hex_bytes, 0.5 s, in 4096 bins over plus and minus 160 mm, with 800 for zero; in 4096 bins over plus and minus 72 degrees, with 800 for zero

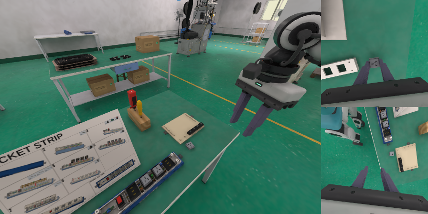R 262 283 268, 0 100 0, -24 0 97, 48. L -690 544 184, 0 100 0, -70 0 -72, 37. Base. Camera 1391, 0 61 79, 100 0 0

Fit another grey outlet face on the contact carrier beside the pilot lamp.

800800800800800800A09803804627800800800CA3800800800
